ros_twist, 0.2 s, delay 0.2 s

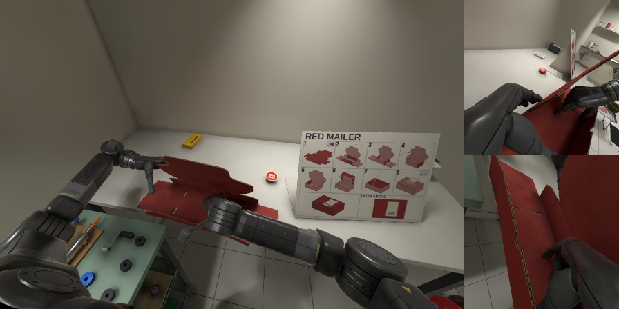R 366 217 835, 16 -6 -99, 63 77 5, 68, tips 13 -12 122, 15 98 126, 6 43 74, -10 40 66, -21 39 60. L 383 405 922, -39 -78 -49, -88 47 -5, 96, tips 15 12 123, 20 -100 126, 4 -106 125, -13 -107 122, -28 -104 102. Base. Head 22 38. Camera 90 35 1391, 71 30 -64, 38 -93 -1

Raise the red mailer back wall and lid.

right_twist: {linear: {x: 0.000, y: 0.000, z: 0.000}, angular: {x: 0.00, y: 0.00, z: 0.00}}
right_gripper: {position: 0.065}
right_thumb: {thumb_x: -0.012, thumb_y: -0.018, thumb_z: -0.001}
right_index: {index_x: 0.000, index_y: 0.000, index_z: 0.000}
right_middle: {middle_x: 0.000, middle_y: 0.000, middle_z: 0.000}
right_ring: {ring_x: 0.000, ring_y: 0.000, ring_z: 0.000}
right_little: {little_x: 0.000, little_y: 0.000, little_z: 0.000}
left_twist: {linear: {x: 0.056, y: -0.008, z: 0.009}, angular: {x: -0.38, y: 0.40, z: 0.30}}
left_gripper: {position: 0.096}
left_thumb: {thumb_x: 0.000, thumb_y: 0.000, thumb_z: 0.000}
left_index: {index_x: 0.000, index_y: -0.010, index_z: -0.005}
left_middle: {middle_x: 0.000, middle_y: 0.000, middle_z: 0.000}
left_ring: {ring_x: 0.000, ring_y: 0.000, ring_z: 0.000}
left_little: {little_x: 0.000, little_y: 0.000, little_z: 0.000}
cmd_vel: {linear: {x: 0.000, y: 0.000}, angular: {z: 0.00}}
head: {pan: 0.00, tilt: 0.00}
